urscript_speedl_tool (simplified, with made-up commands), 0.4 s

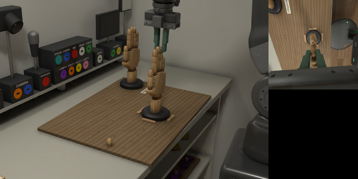R 98 323 1182, 0 100 1, 88 1 -47, 16. Base. Camera 585, 1 38 93, 100 -3 0

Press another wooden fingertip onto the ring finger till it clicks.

speedl(in_tool([0.001, -0.003, -0.019, 0.00, 0.00, 0.00]), a=5)
rq_move(255)
set_base([0.000, 0.000, 0.000])
